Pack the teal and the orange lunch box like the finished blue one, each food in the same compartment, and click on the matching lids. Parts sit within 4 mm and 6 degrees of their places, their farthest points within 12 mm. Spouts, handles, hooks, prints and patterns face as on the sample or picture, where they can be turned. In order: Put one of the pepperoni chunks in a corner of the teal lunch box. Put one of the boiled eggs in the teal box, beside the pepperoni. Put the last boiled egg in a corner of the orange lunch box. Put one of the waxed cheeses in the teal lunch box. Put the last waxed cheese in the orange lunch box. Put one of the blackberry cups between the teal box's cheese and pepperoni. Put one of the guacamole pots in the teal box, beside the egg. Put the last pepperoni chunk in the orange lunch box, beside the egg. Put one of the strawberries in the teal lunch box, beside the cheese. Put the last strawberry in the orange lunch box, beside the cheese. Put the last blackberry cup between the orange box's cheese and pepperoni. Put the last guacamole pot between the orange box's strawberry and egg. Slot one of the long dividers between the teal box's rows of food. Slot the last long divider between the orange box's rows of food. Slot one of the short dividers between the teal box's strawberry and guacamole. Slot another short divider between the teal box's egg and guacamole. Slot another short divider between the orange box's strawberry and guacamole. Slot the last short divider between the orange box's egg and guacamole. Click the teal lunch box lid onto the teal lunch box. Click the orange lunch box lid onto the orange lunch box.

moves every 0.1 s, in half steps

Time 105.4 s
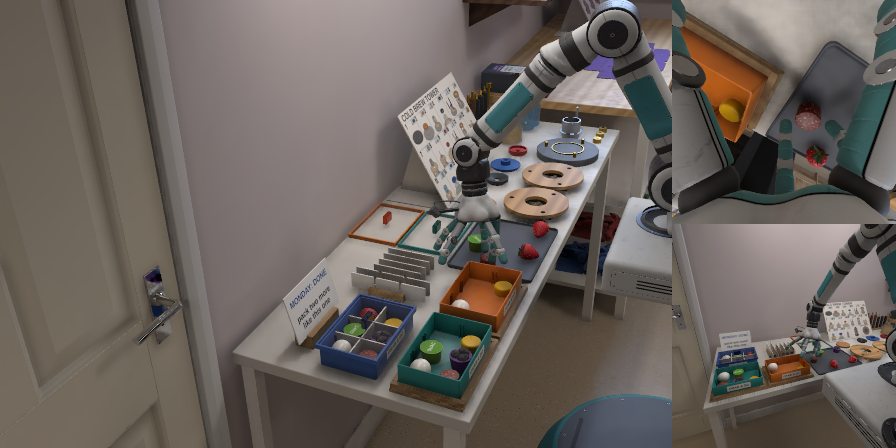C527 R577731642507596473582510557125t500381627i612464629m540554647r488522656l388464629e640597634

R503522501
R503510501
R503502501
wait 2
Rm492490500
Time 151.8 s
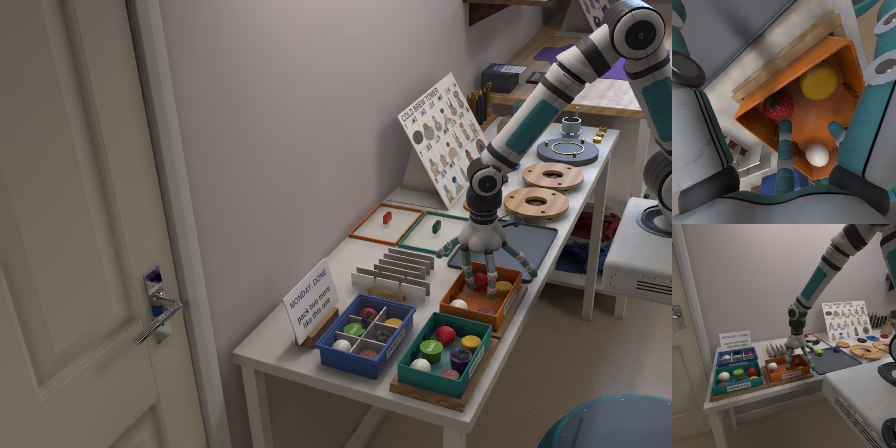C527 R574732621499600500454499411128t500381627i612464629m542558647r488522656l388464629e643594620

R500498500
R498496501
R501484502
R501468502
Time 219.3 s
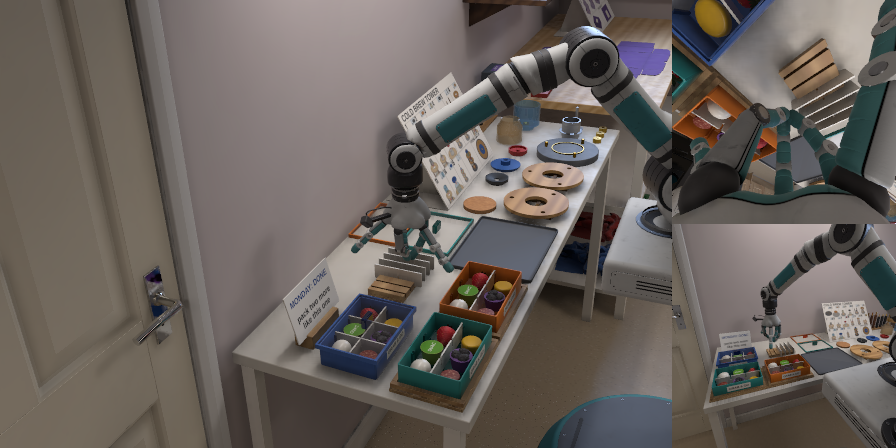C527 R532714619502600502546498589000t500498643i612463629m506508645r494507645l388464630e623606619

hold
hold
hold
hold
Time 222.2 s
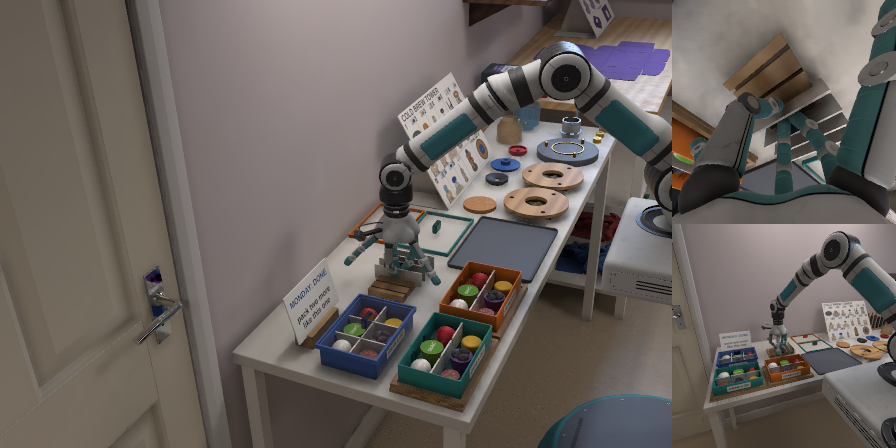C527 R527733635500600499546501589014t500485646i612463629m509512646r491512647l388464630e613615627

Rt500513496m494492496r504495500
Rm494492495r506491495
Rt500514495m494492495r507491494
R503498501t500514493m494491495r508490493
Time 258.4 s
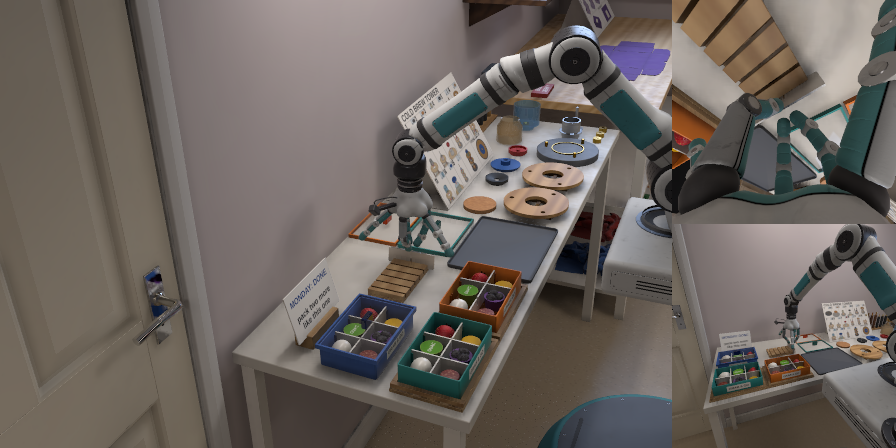C527 R537727655500600500544500590014t500485647i613463629m509512647r491512647l387463629e621609634

R505526504
R504520502
R503514501
R503508501
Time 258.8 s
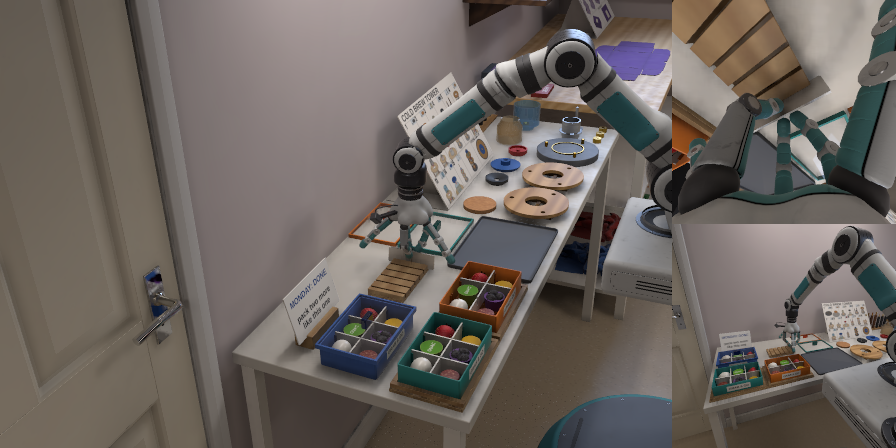C527 R537732655500600500542500591014t500485647i613463629m509512647r491512647l387463629e619611635

hold
hold
hold
Rt500514495m494491495r507491495
hold
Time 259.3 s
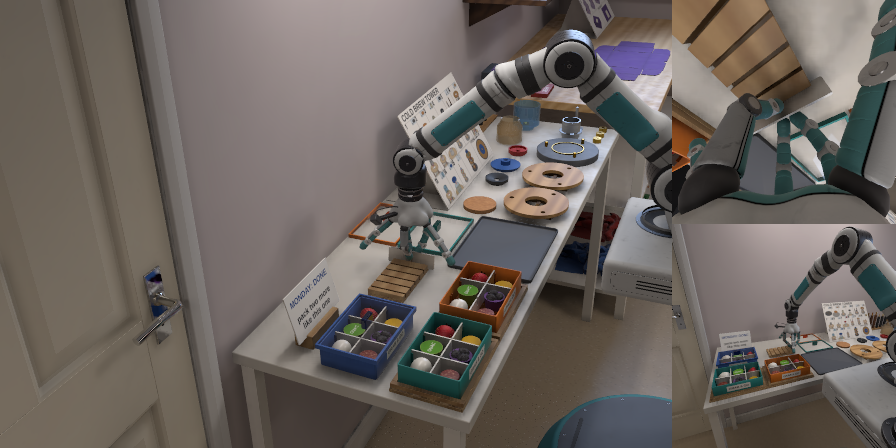C527 R537732655500600500542500591010t500488646i613463629m508511646r492511646l387463629e618611635

Rt500514494m494492495r507491494
Rt500515492m493492495r507491494
R503498501t500516492m493492494r508491493
Rt500516490r507491493
Rt500516490m495491494r506490493
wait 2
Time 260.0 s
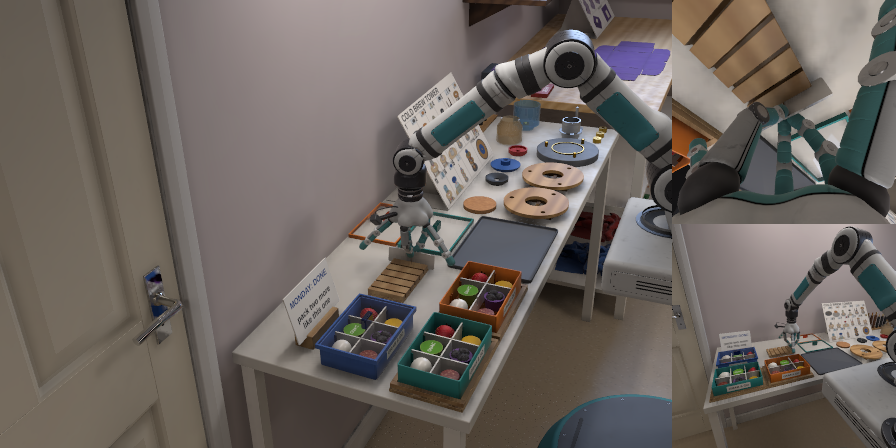C527 R537732655500600500542500591001t500495645i613463629m506509645r494509645l387463629e619611635

R504484502
R504468502
R504442502
R507424496
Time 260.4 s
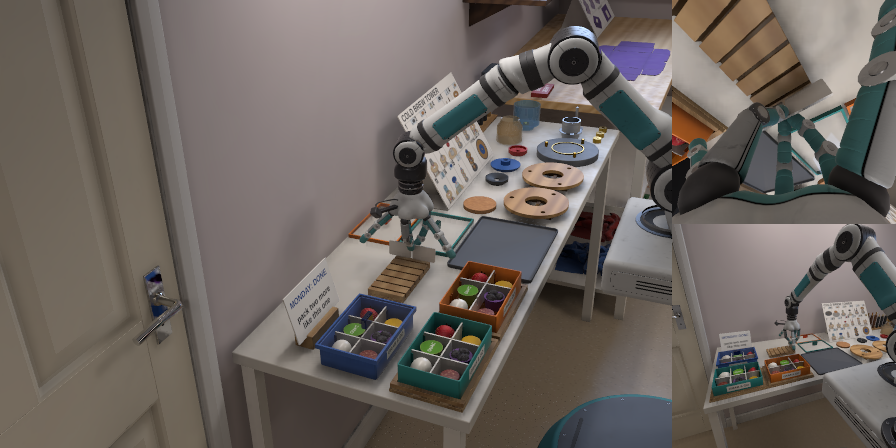C527 R537726655500600500542500591001t500496645i613463629m506510645r495509645l387463629e621608634

R521430465501500497500
R538450433502502496500
R550472411504502495500
R558490401503502493500
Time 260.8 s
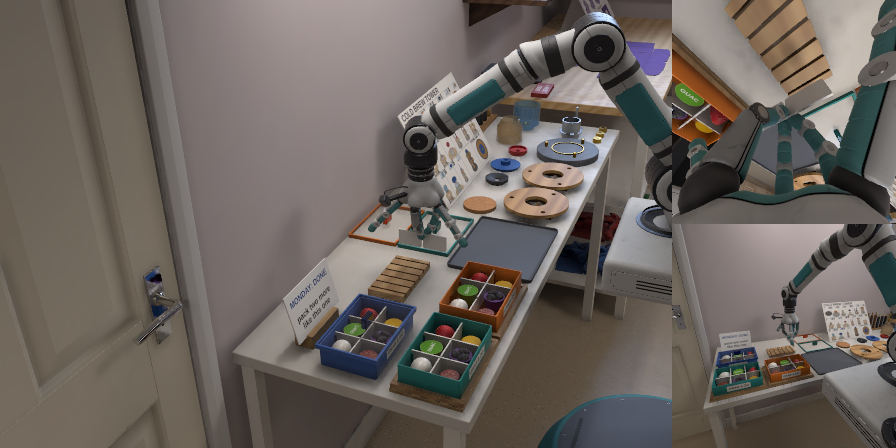C527 R545714642502600502543497590001t500496645i613463629m506510645r495509645l387463629e631601627

R558498397503502493500
R558498397503502493500
R559498399503502493500
R559498399503504493500
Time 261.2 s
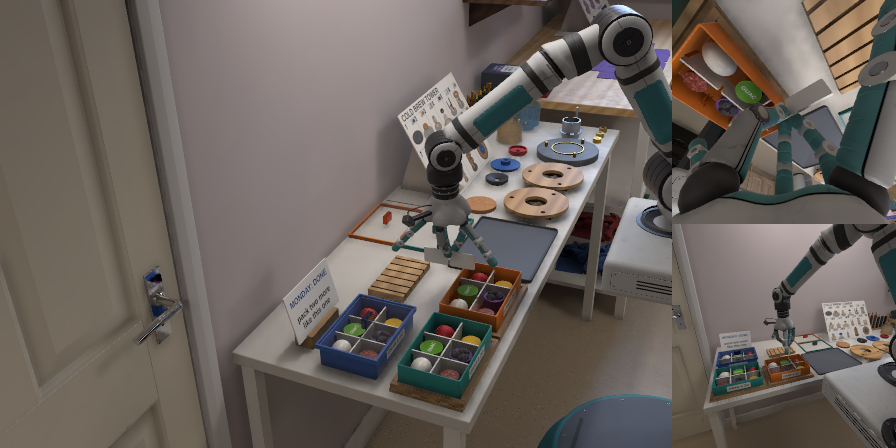C527 R557714619507600505544492589001t500496645i613463629m506510645r495509645l387463629e638596619

R556500405501504494500
R549502414501502494500
R535504440
R521506465
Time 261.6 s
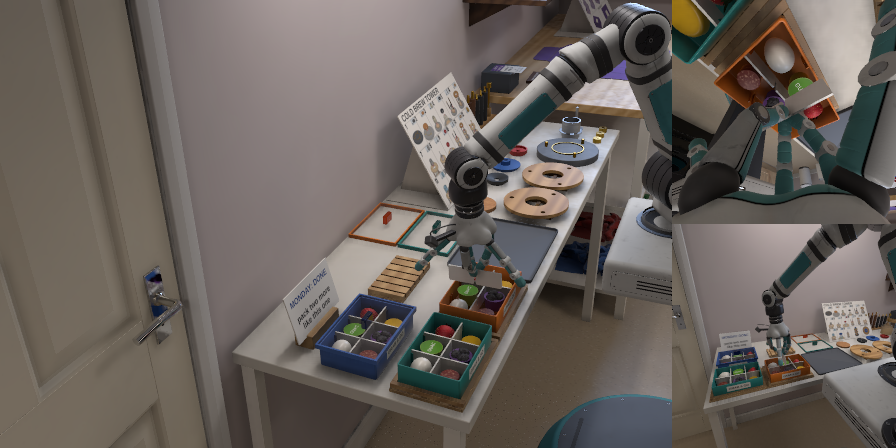C527 R567715601510599507545489588001t500496645i613463629m506510645r495509645l387463629e643594613

R510506486
R505504497
hold
hold
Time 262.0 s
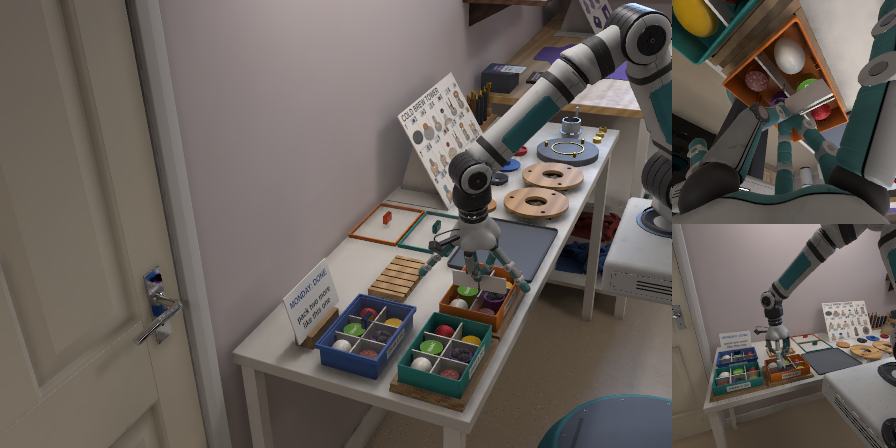C527 R569716599510599506546489588001t500496645i613463629m506510645r495509645l387463629e643594612

hold
R497504499494498499500
R494512499490498499500
R497514499
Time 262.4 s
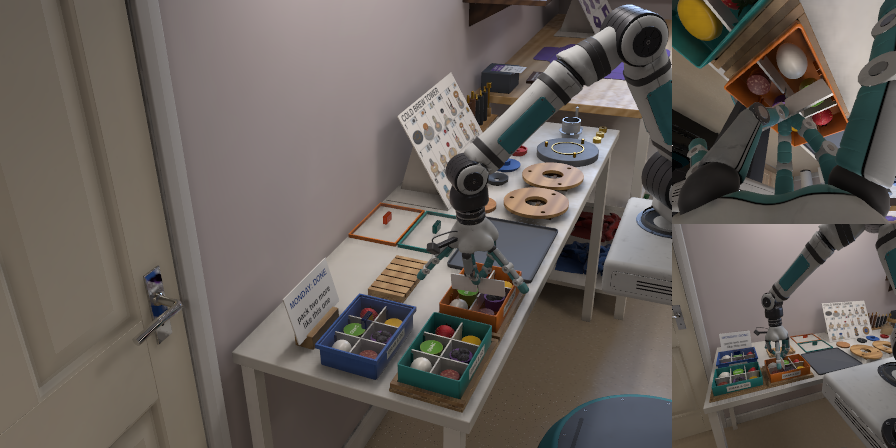C527 R568718598511599502545493589001t500496645i613463629m506510645r495509645l387463629e641595613

R500510500
R500506500
R499502503
R501500502500500504500
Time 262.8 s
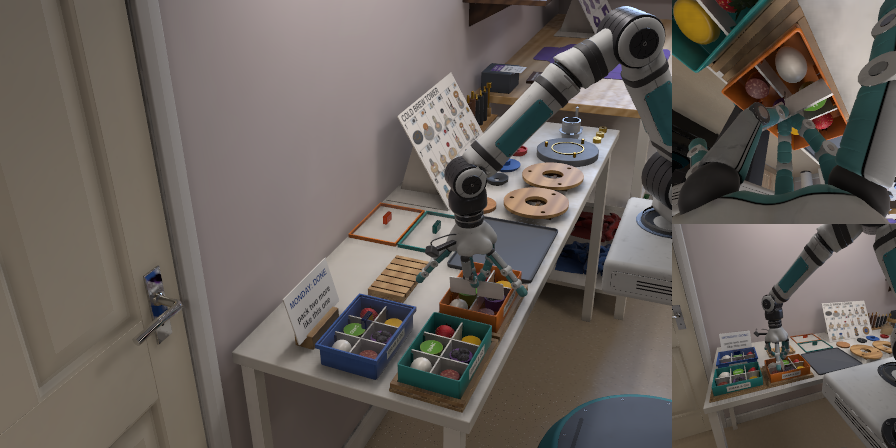C527 R567720598511599502545493589001t500496645i613463629m506510645r494509645l387463629e640596613

R504502500504500510500
R506506498
R504508500502500503500
R504506500
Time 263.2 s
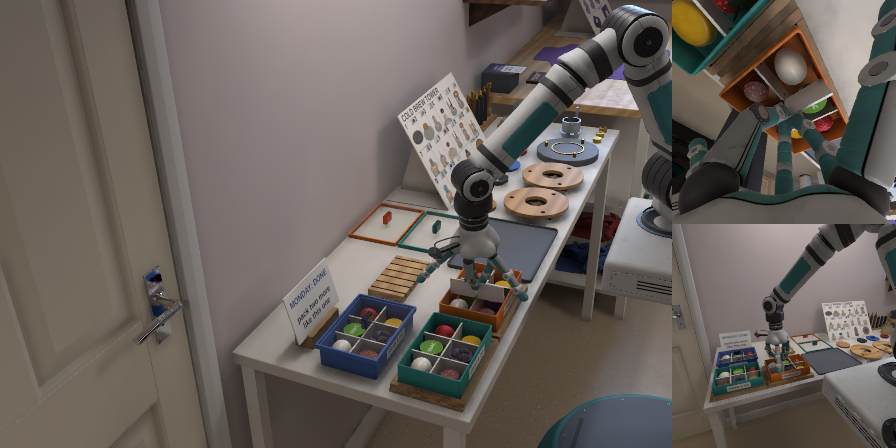C527 R568721598506600504545493589001t500496645i613463629m506510645r494509645l387463629e641595612

hold
hold
R501500502
hold
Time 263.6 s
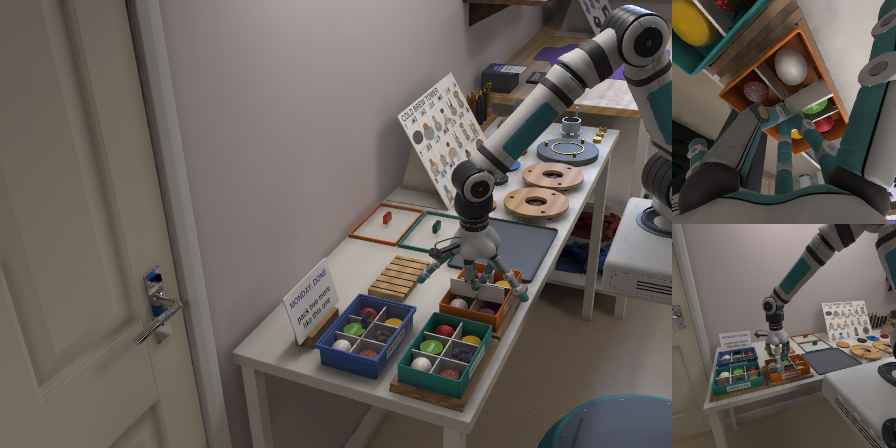C527 R568722598506600504545493589001t500496645i613463629m506510645r495509645l387463629e641595612

hold
hold
R503502501
R502506503497500499500
R502510503
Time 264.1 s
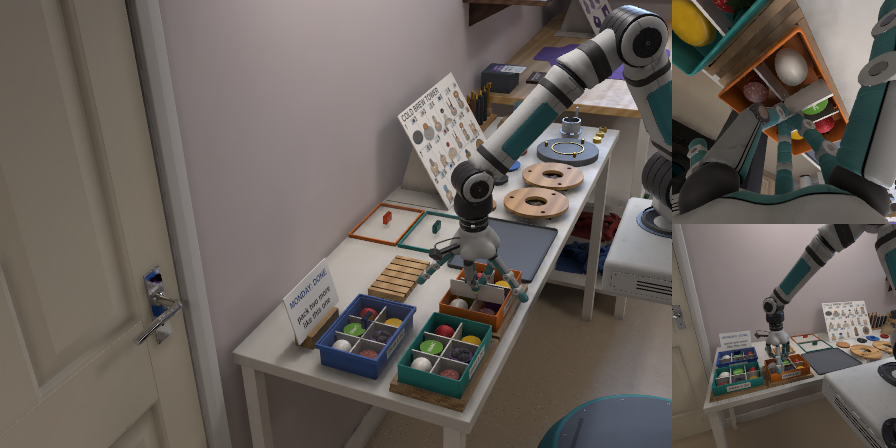C527 R568722598507600503545494589001t500496645i613463629m506510645r494509645l387463629e641595612

R502512503
R503512501
R503512501
R501512502
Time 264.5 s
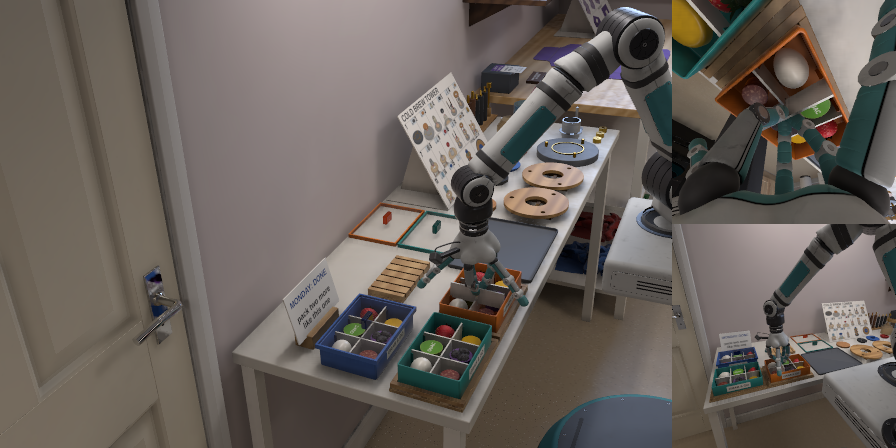C527 R568725598507600503545494589001t500496645i613463629m505510645r494509645l387463629e639596612

R501510502
hold
R501502502
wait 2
Rt500511493m497493496r504492495
R501496502t500503498m500498499r500498499
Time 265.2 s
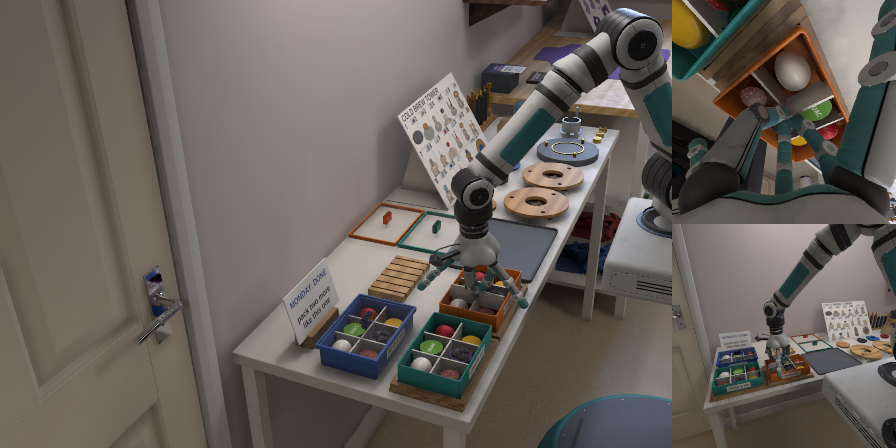C527 R568726598507600503545494589001t500496645i613463629m505510645r494509646l387463629e639596612

R502488503495500503500t500499500m501500500r499500500
R502480503489500509500m502500500r498500500
R503470505487502513500m502500500r498500500
R504468502487502513500t500500499m502501499r498501499
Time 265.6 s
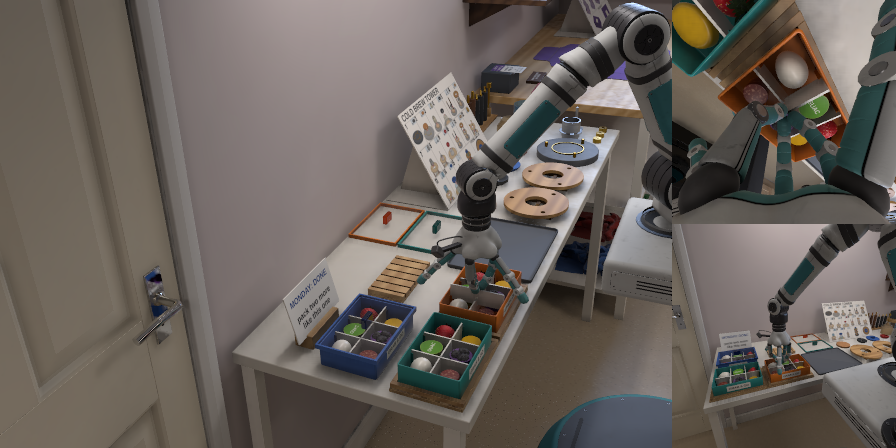C527 R568722598501600497546502589005t500494646i613463629m507510646r492510646l387463629e644594614

R500478493488502510500t500494500m503503500r497503500
R496492486489502509500t500492501m503503501
R498504489493500507500t500493501m502502501r499502501
R501512497t500496501m500500501r500500501
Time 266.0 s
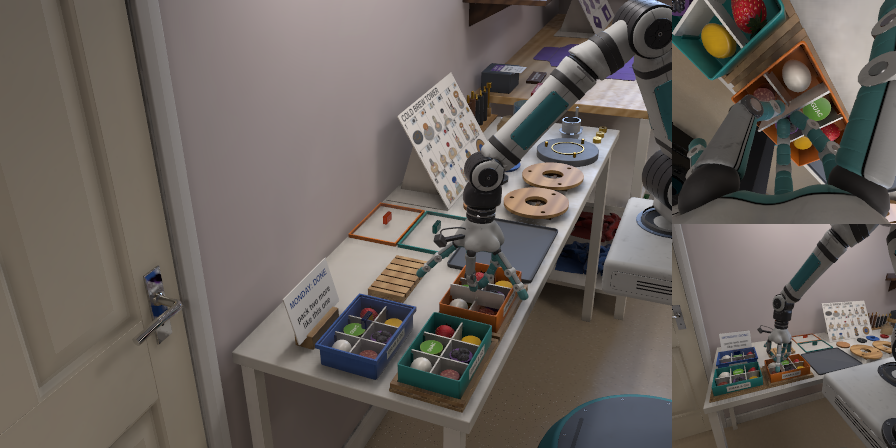C527 R567720596494599489546512588014t500487646i613463629m510513646r490513646l387463629e648592615

R501516502
R503516501r501499500
R503518501m499500500
R503520501m499500501r501501501
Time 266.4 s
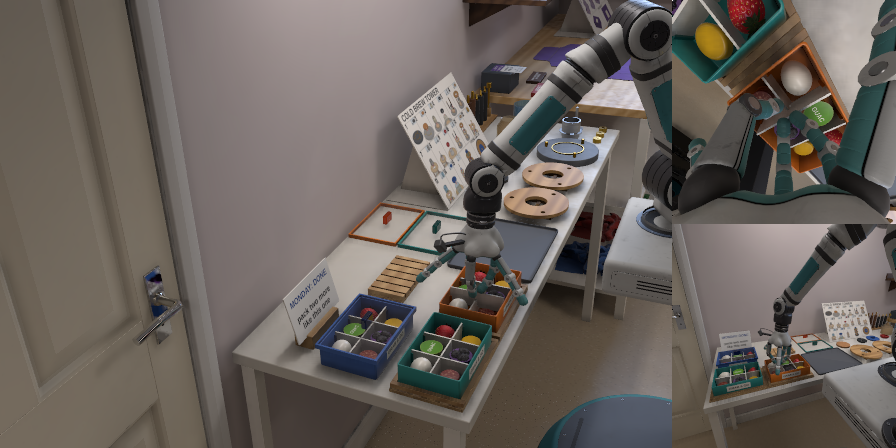C527 R567724596494599489546513588013t500486646i613463629m509512646r491511646l387463629e645593615

R503522501
R503520501
R503512501
Rr499502501
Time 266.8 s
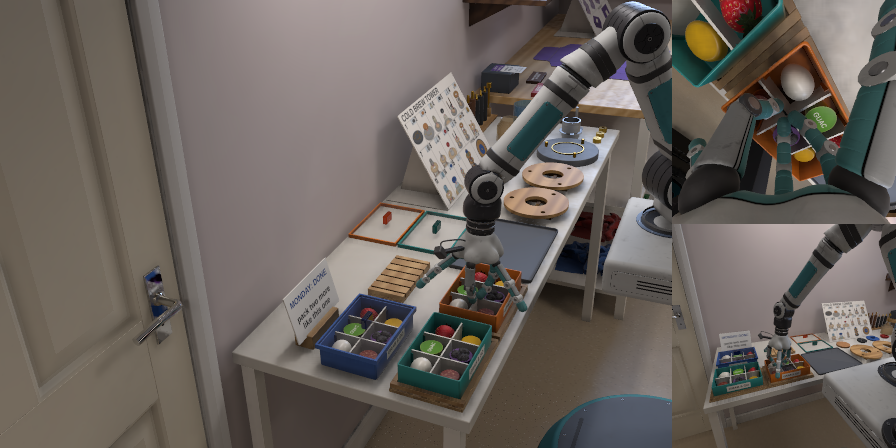C527 R567727596494599489546513588011t500486646i613463629m508511646r492511646l387463629e643594615

R503496501m501502501
R504486502m501503502r499503502
R504466502m501502501r499502501
R505452504m501500500r499500500
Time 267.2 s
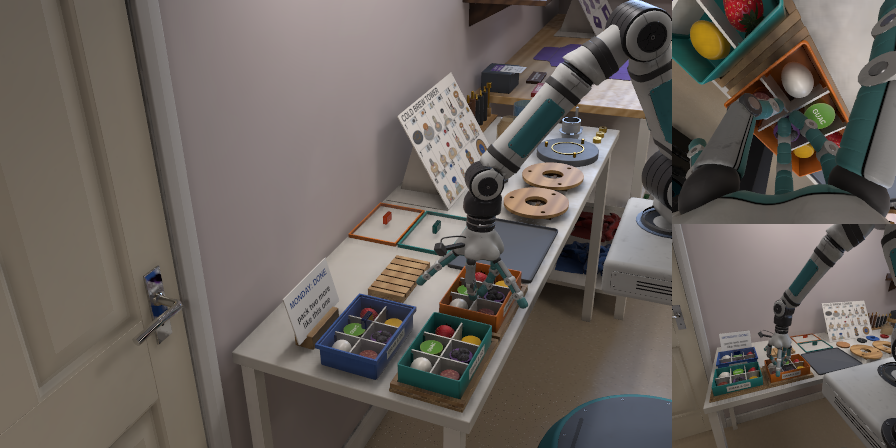C527 R567724596494599489546513588014t500486646i613463629m509513647r491513647l387463629e646593615

R506450510r500499499
R508456512
R506470510
R505484508
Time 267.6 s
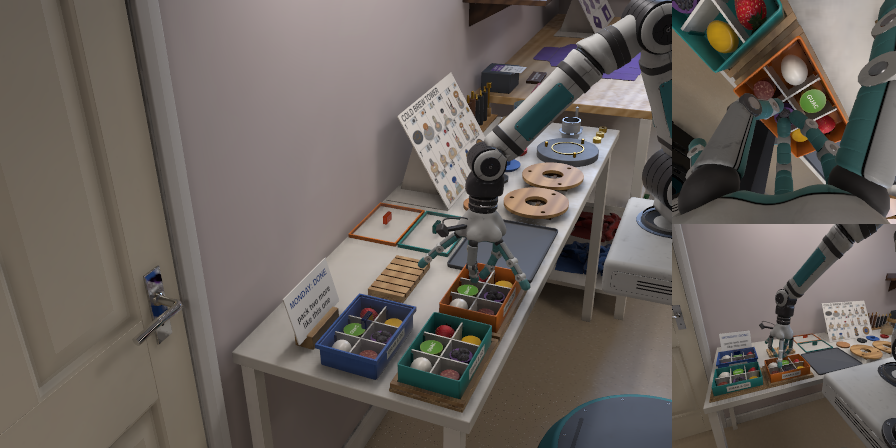C527 R568715598493599489546513588013t500486646i613463629m509512647r491512646l387463629e652591616

R504492507
hold
R503498501
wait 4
R501496502
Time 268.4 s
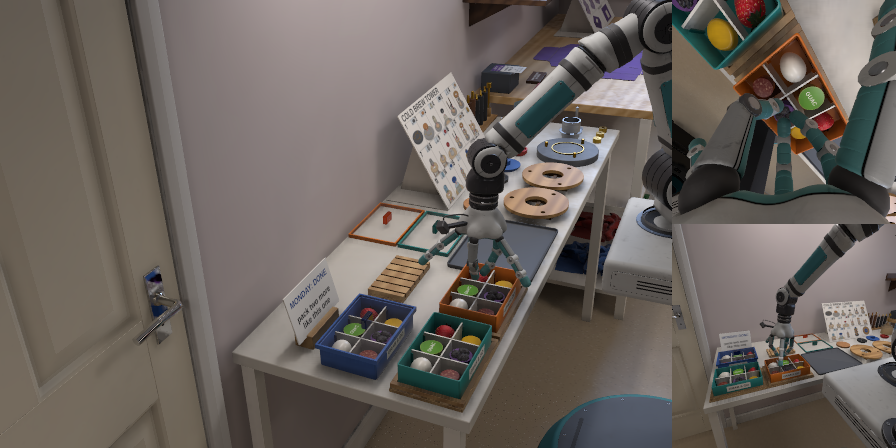C527 R568714599494599489546513588013t500486646i613463629m509512647r491512646l387463629e653590617

hold
R503498501
hold
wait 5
Rt500502500i496501504r500501501l504501503
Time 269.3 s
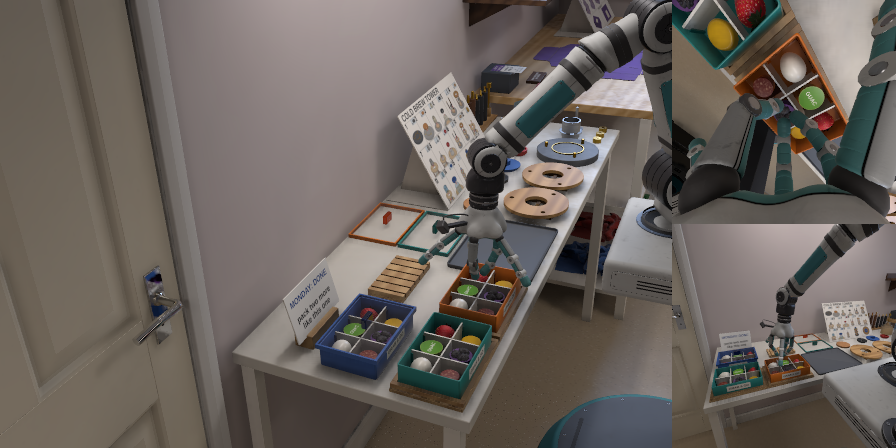C527 R568714599494599489546513588013t500486646i613463629m509512647r491512646l388463629e653590617

Rt500509499i484507513m501502503r501501502l522509517
Rt500527492i446521527m502504506r498506507l553522527
Rt500533487i426528524m505509508r498507507l573530523
Rt500526487i431526512m502504504r497507505l565526511
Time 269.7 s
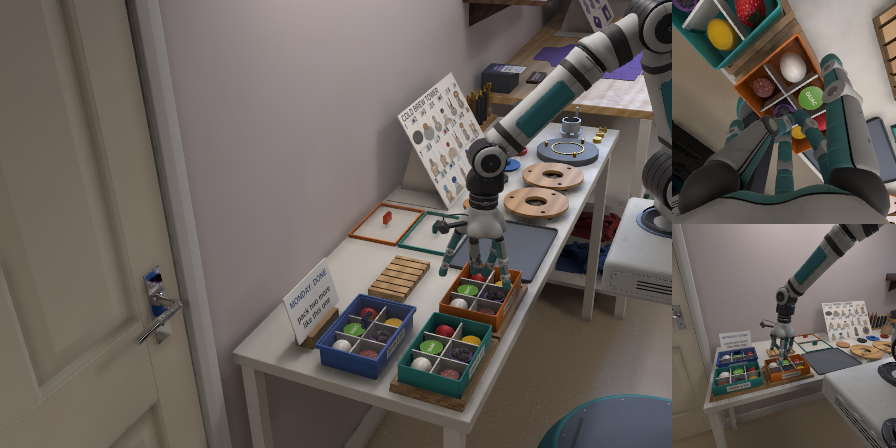C527 R568714599494599489546513588024t500514638i558485657m513519654r489519654l443487657e653590617

Rl540516501
Rt500506496m500501501r499502501l520507498
Rt500505496i492503499l509503499
Rl505502499
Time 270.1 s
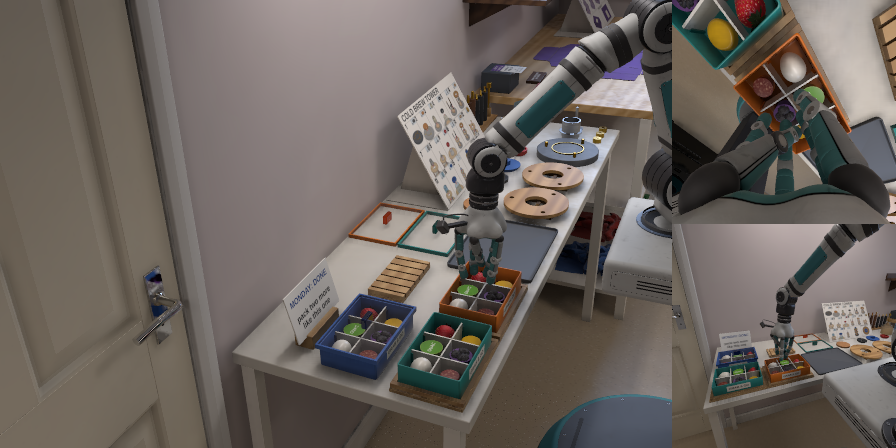C527 R568714599494599489546513588034t500525631i527496656m514521656r487522655l472498656e653590617

Rt500491506i504494500m504504501l496492501
Rt500491507i504494501l496492501
Rt500492505m504504501
Rt500490506i508496501m504505500l495497500
